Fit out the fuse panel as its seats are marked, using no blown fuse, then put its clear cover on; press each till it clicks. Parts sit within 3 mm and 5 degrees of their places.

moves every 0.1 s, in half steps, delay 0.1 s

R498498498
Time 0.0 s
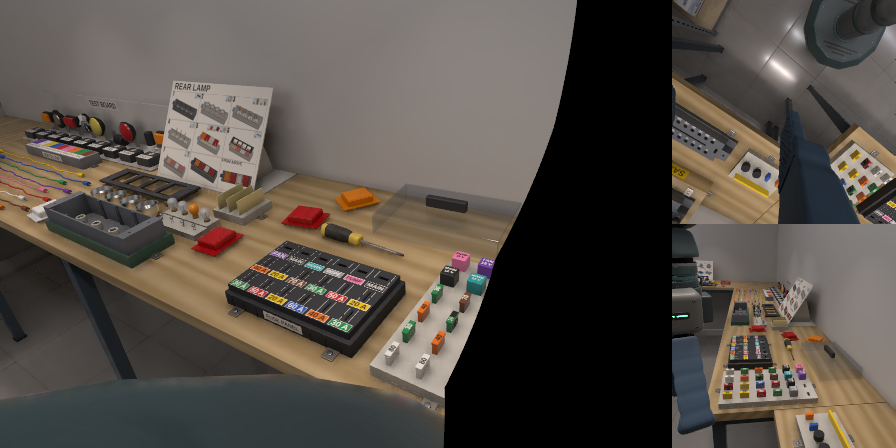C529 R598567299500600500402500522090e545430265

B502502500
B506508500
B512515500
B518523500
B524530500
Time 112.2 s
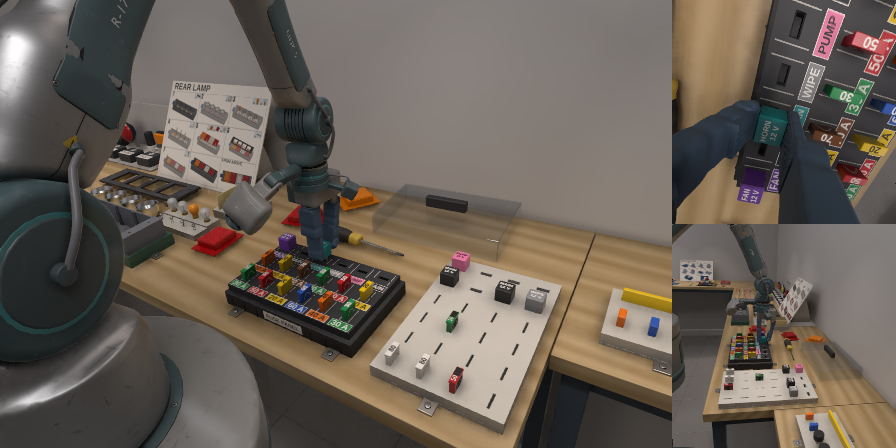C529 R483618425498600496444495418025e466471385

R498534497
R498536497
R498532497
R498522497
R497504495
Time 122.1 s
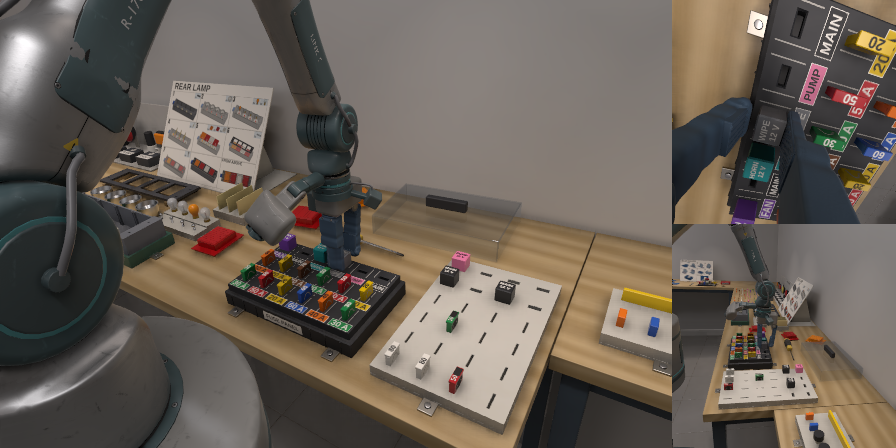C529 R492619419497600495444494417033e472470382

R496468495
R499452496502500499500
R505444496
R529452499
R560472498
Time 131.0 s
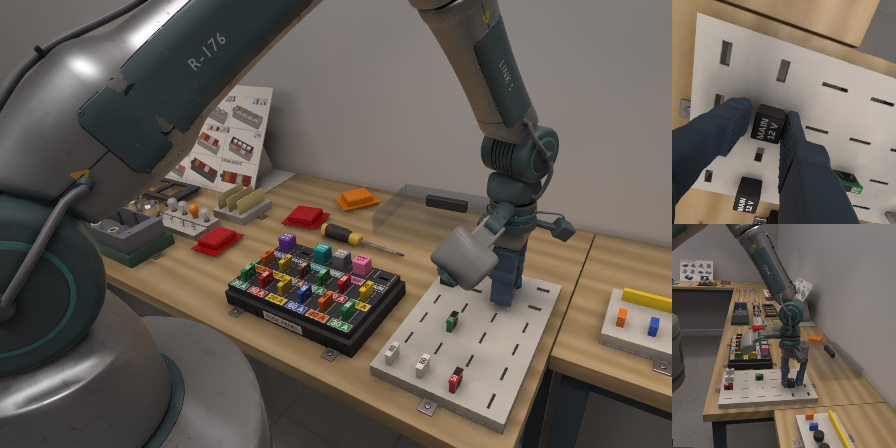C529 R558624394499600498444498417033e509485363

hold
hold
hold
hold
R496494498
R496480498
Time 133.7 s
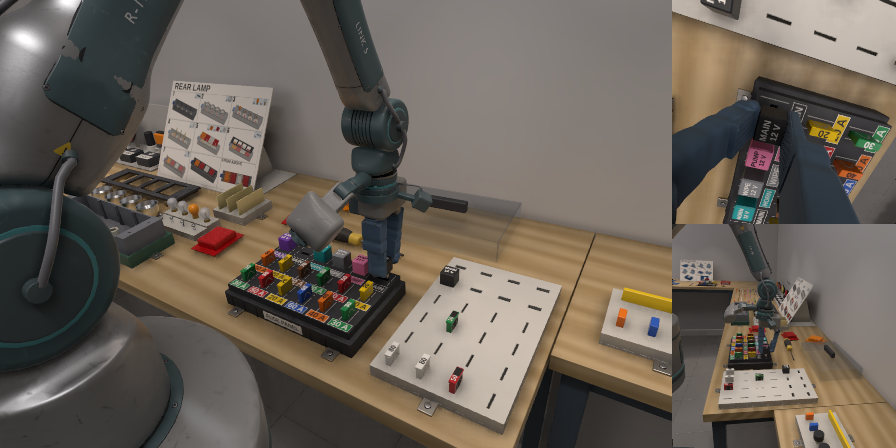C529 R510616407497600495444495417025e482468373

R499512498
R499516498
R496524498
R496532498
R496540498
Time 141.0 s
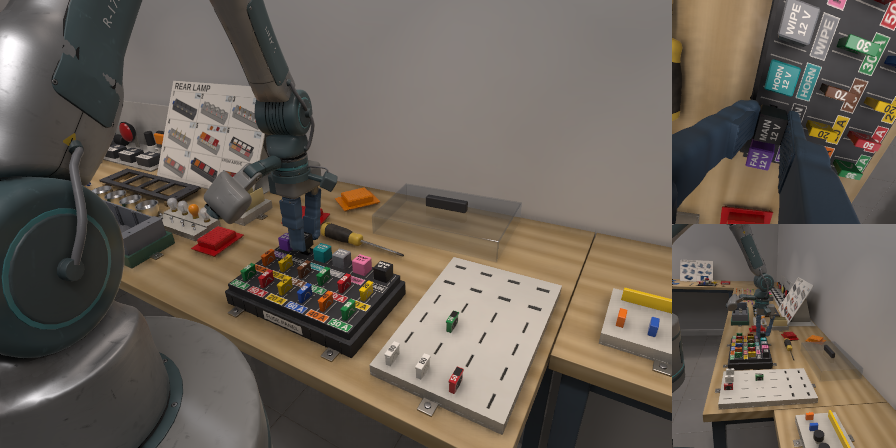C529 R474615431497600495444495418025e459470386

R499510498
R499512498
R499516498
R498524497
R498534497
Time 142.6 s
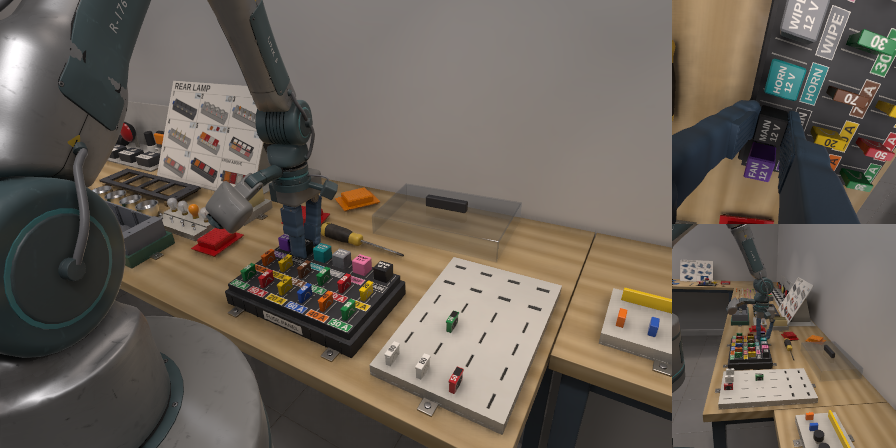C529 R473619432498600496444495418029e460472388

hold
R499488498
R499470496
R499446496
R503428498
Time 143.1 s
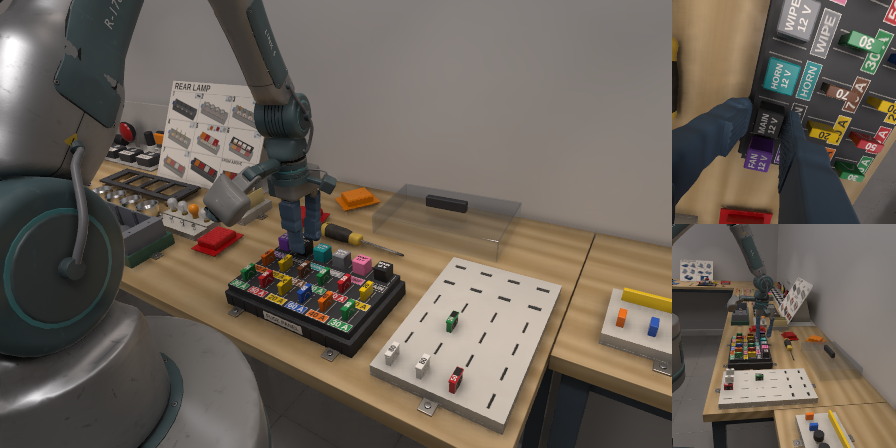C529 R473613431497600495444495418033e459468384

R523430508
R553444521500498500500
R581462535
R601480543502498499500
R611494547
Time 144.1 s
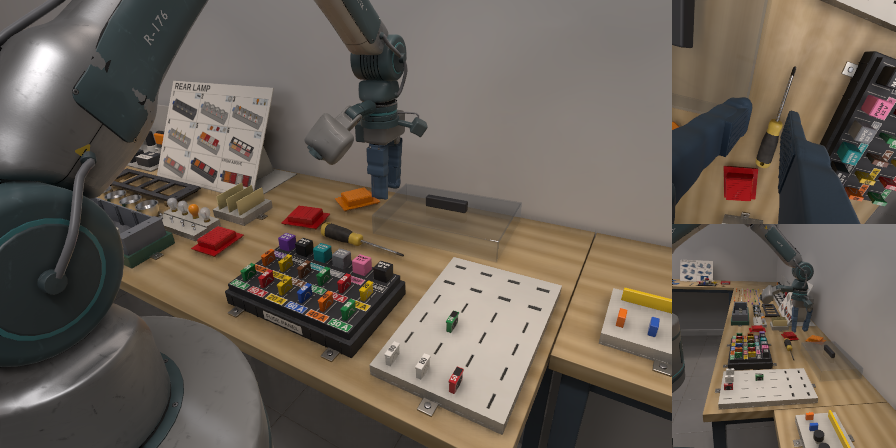C529 R521600451497600497446496416033e481481387

R608500547
R597504541505500497500
R579510536
R559518528502498496500
R538522518
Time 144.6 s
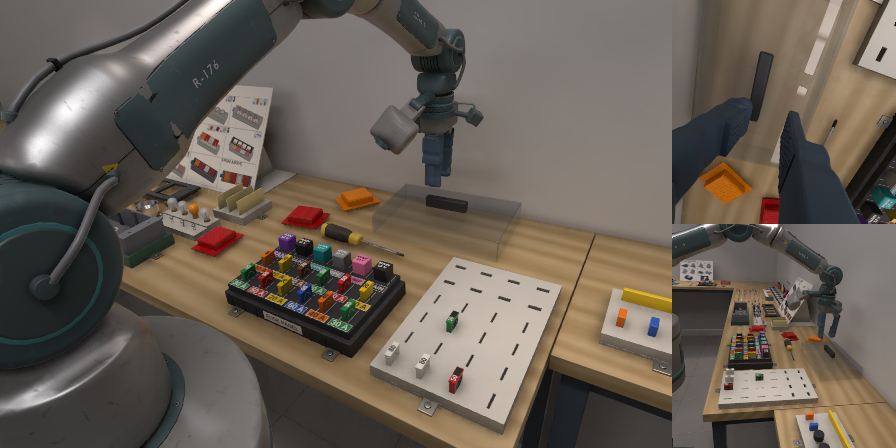C529 R546603462499600499447498415033e493502392

R518522510
R507514503
hold
R496498498502500499500
hold
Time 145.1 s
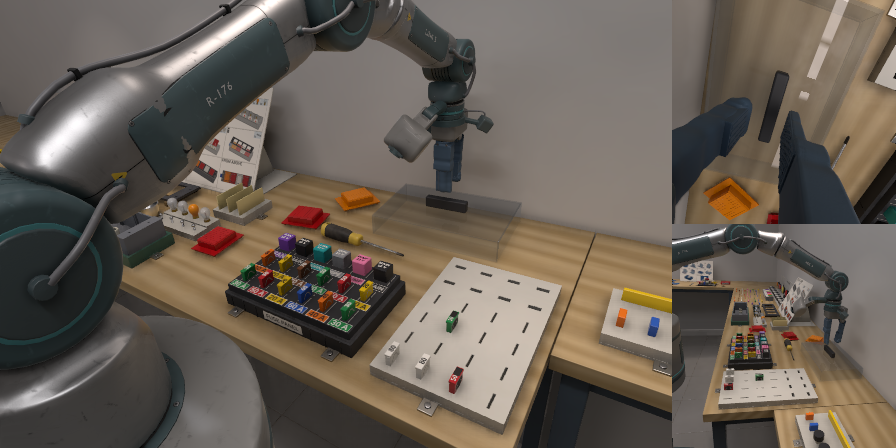C529 R549606463500600499447499415033e495507393

hold
R498518497
R498536497
R498544497
R498538501
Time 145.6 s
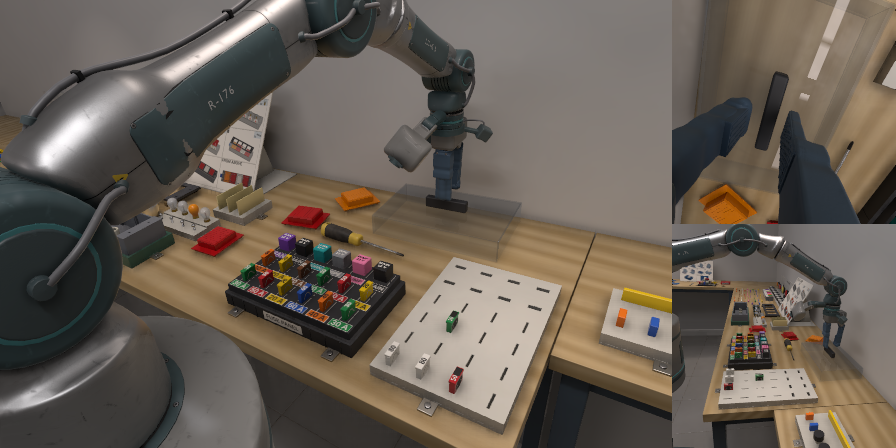C529 R549613463500600499447499415033e496510394

R499532503
R502522506
R501512502
hold
hold
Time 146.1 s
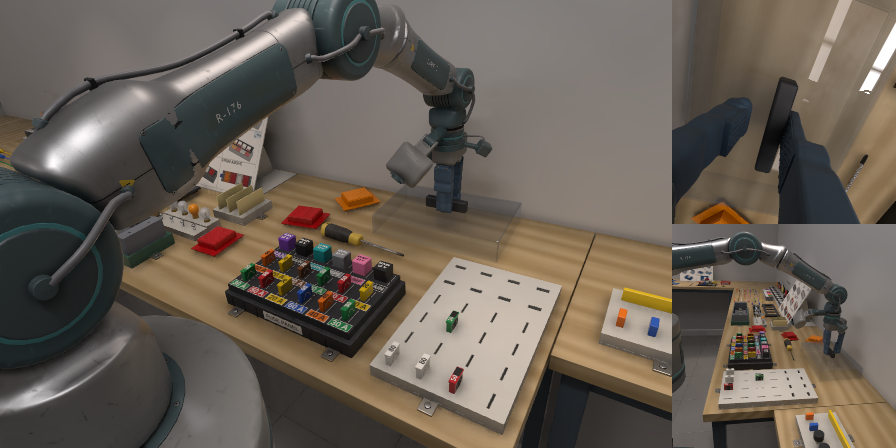C529 R549619464500600499447499415033e496516395

hold
R497496499
R497496499500500500467
hold
hold
hold
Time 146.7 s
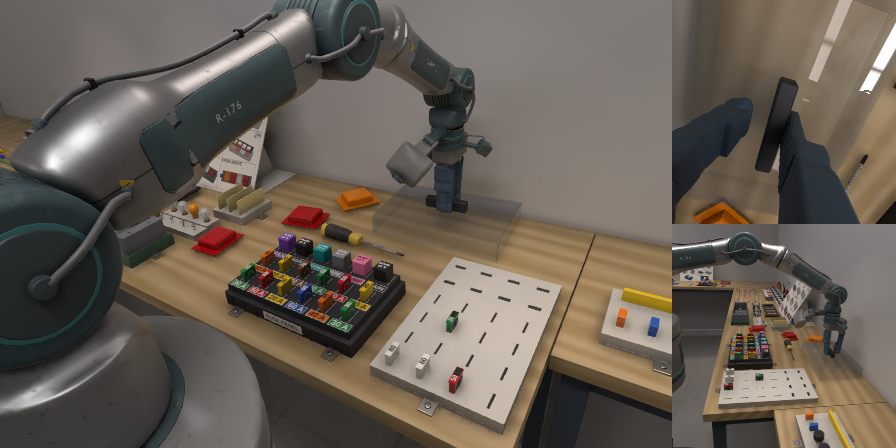C529 R549619465500600499447499415016e496516395

hold
hold
R496484498
R496464498
R496438498
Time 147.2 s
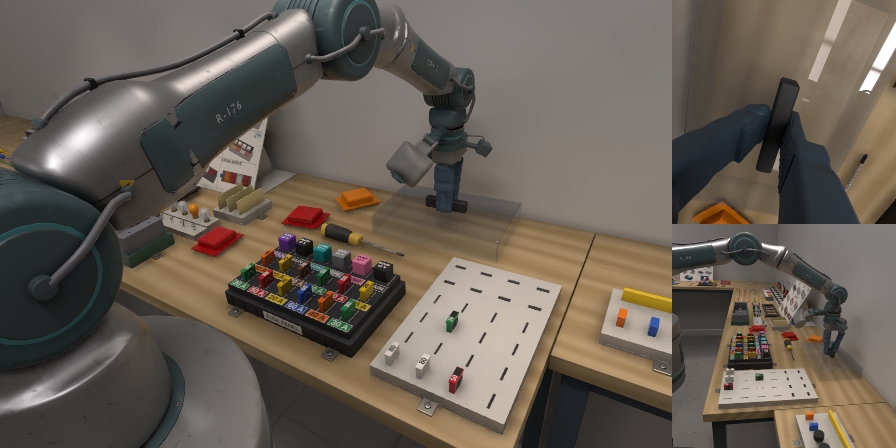C529 R549618464500600499447499415015e496514394

R495418496
R481420486500502500500
R461434468
R438456452
R421474439
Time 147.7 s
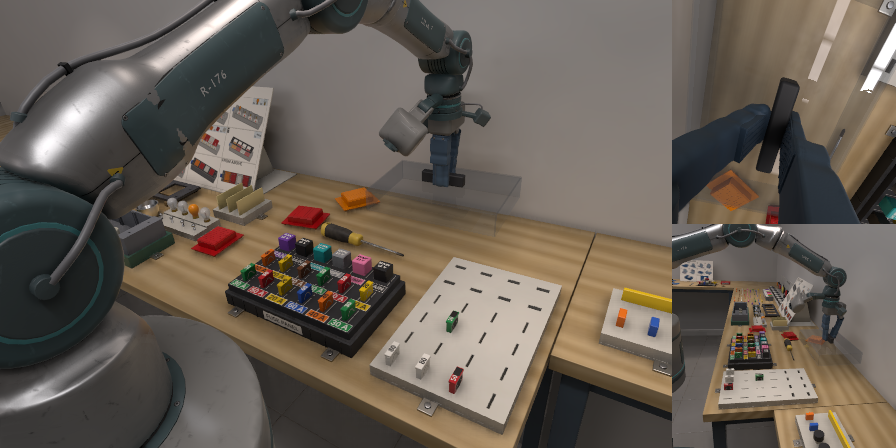C529 R544600460500600500446500416015e490493389

R412488433498502501500
R410494429
R411496429
R412496431
R412496431
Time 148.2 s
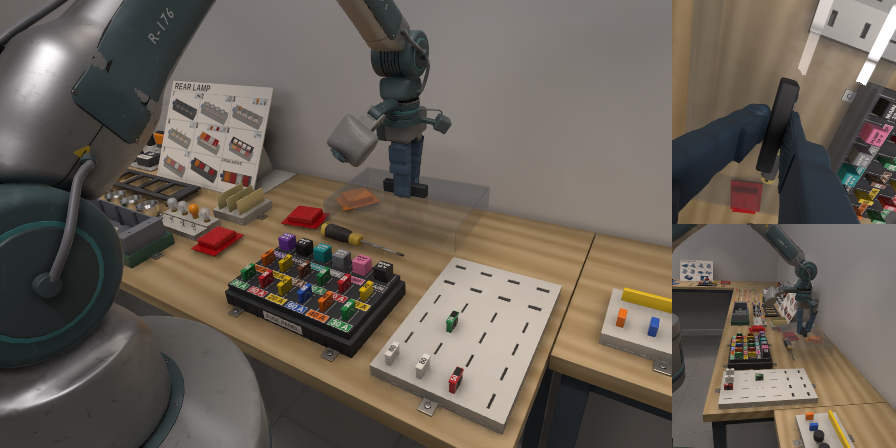C529 R521598442500600500445500416015e478472379

R410496432
R410496432498502501500
R412498431
R412498431
R414498432
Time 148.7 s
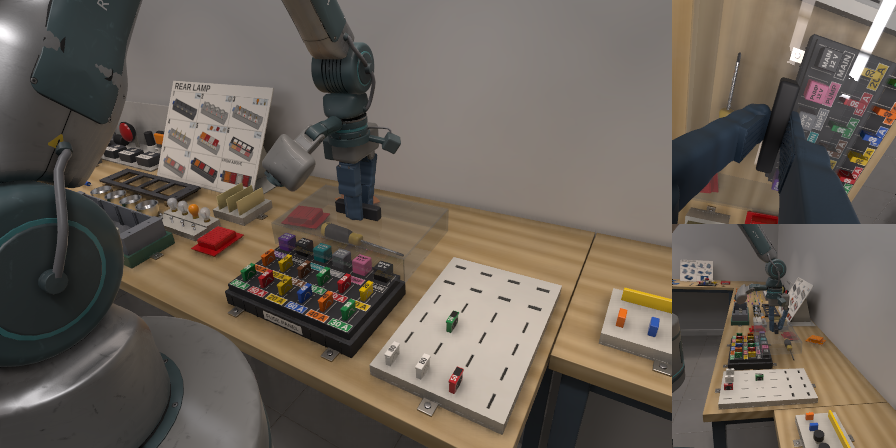C529 R497599424500600500445500417015e466459370

R420498438
R432502449498502501500
R453510462
R473522477
R489528491499500503500
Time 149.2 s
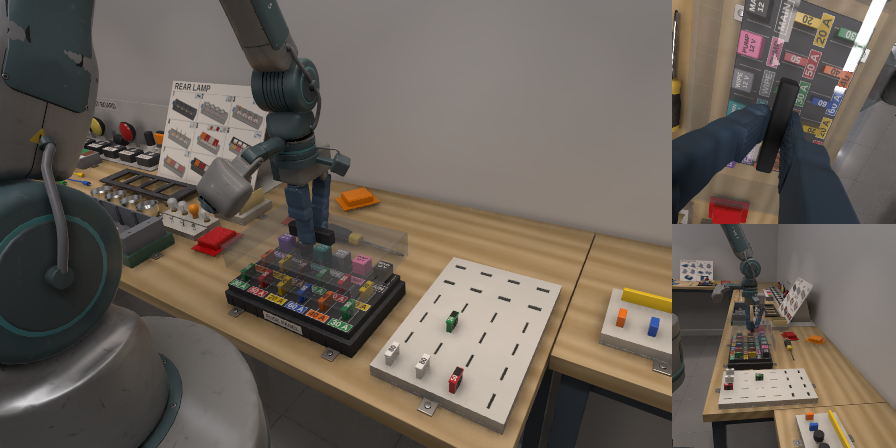C529 R480601411500600499444500417015e460455367

R495526496
R499516498
hold
hold
hold
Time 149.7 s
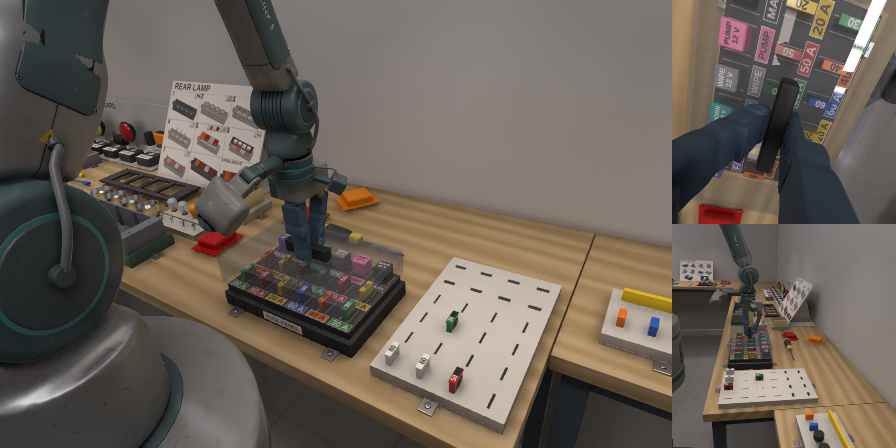C529 R479606410499600499444499417015e461457370

R499502498
R499508498
R500512500
R499512498
R499514498
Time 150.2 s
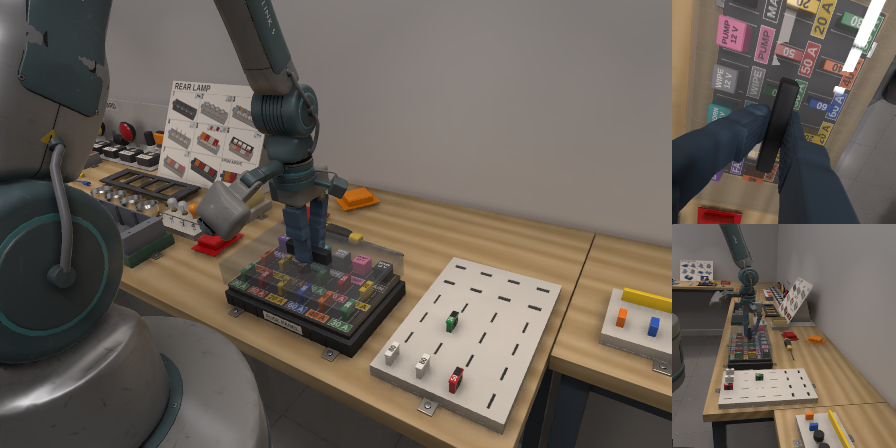C529 R479609410499600499444499417015e462459372

R499516498
R499516498
R498518497
R499528498
R499534498
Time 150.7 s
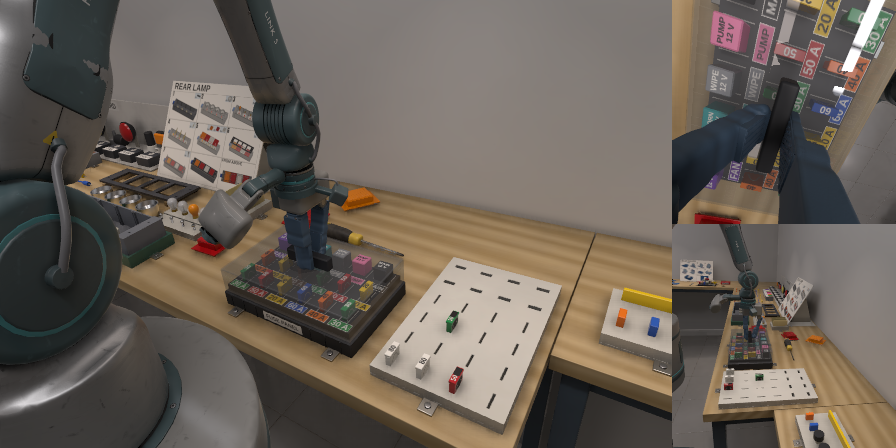C529 R479611410500600500444499417015e463461374

hold
R499530498
R499512498
R499496498
R499492498
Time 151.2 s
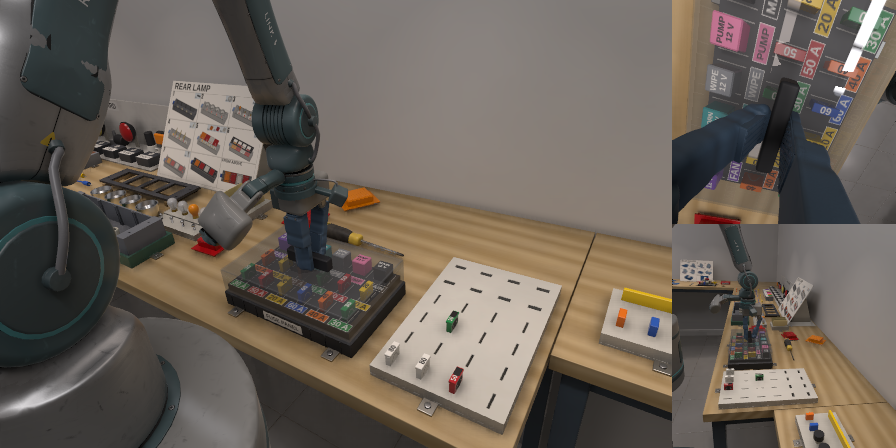C529 R479611410500600500444500417015e463460374

hold
hold
R499492498500500500517
hold
hold
hold
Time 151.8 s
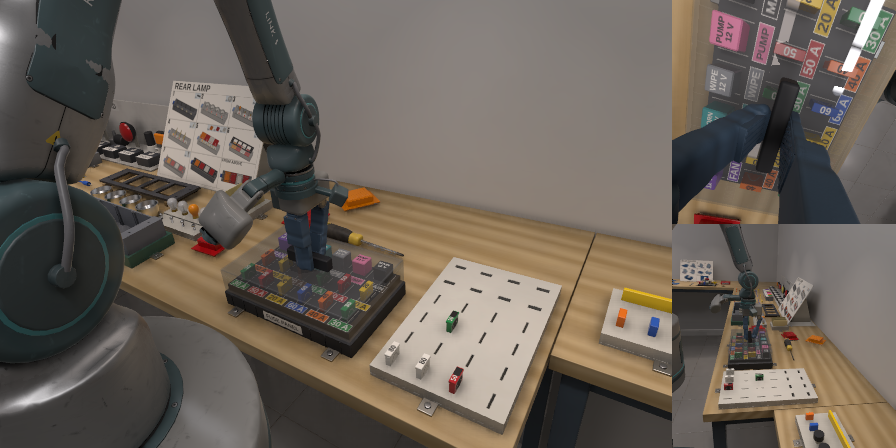C529 R479611410499600499444499417025e463460373

hold
R499498498
R498488497
R495468493
R493444490
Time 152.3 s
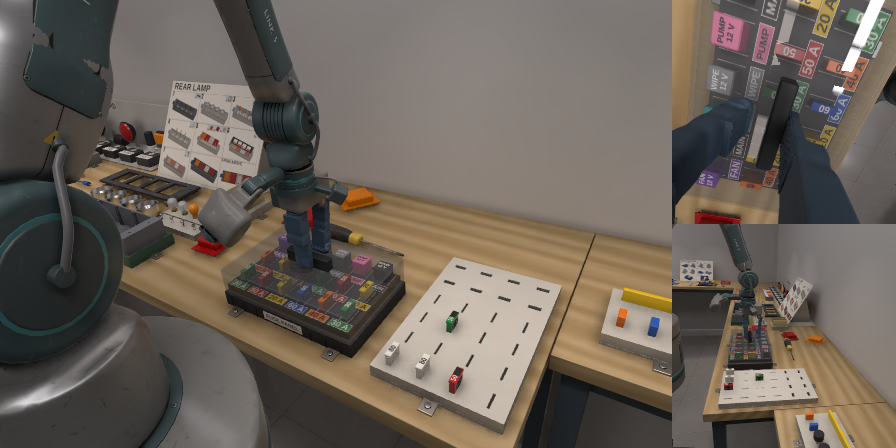C529 R479609410499600499444499417032e461458371

R491426487
R488424482
R484434477
R484450477
R488466482
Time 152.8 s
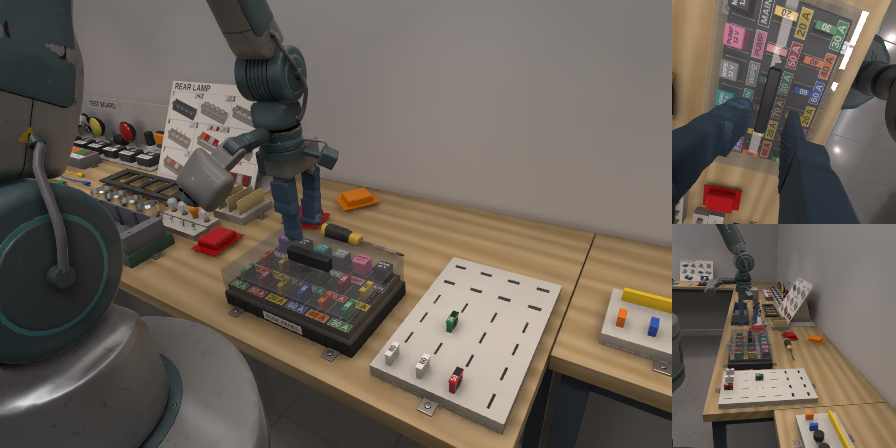C529 R476591406500600500444500417032e454448356

R492482488
R497492495
hold
hold
hold
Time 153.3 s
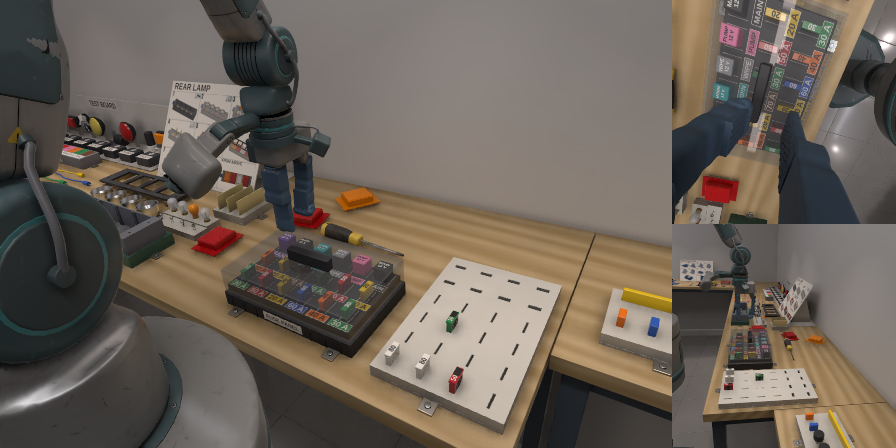C529 R475588404499600499444499417032e453446353

hold
hold
hold
hold
hold
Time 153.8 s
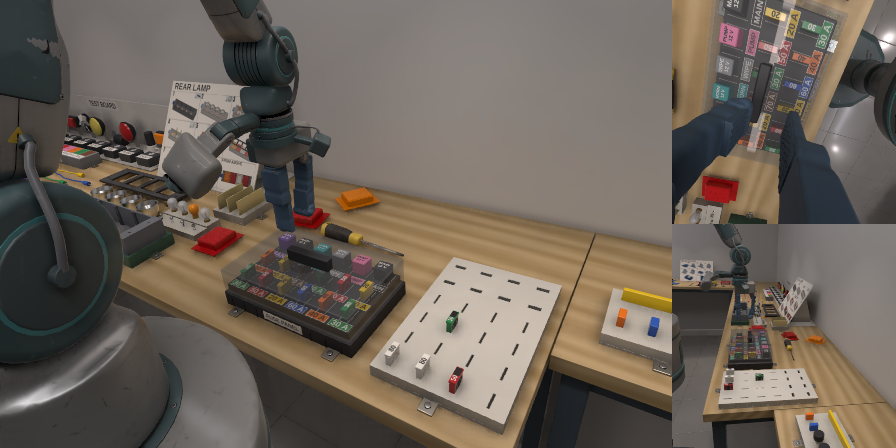C529 R475588404499600499444499417032e453446353

hold
hold
hold
hold
hold
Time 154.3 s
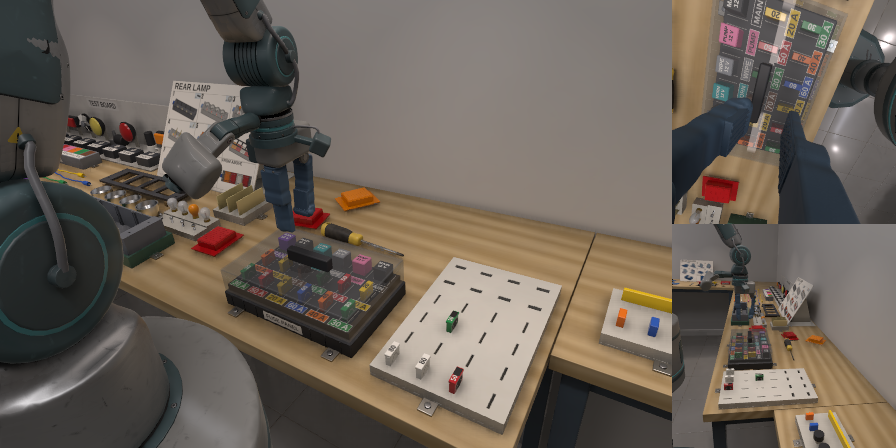C529 R475588404499600499444499417032e453446353

done
